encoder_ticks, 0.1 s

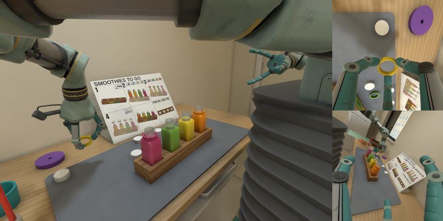R joints -50 114 18 109 10 65 119, 424 -221 289, 15 99 -8, 99 -15 2, 142, tips 0 -82 147, 71 41 147, -71 41 147. L joints 108 73 -122 98 -118 74 49, 490 496 115, 24 7 -97, 70 68 22, 40, tips 0 28 146, 24 -14 146, -25 -14 146. Torso joints 370. Base. Camera -33 446 346, 86 -40 -31, -44 -90 -5
1484,3343,2254,3294,2164,2786,3404,142,0,-82,147,71,41,147,-71,41,147,3272,2875,660,3160,709,2895,2610,40,0,28,146,24,-14,146,-25,-14,146,370,0,0,2048

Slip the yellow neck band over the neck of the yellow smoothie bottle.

1481,3345,2255,3291,2165,2787,3403,142,0,-82,147,71,41,147,-71,41,147,3328,2938,691,3357,552,2914,2753,25,0,19,142,12,-7,141,-13,-8,141,370,0,0,2048
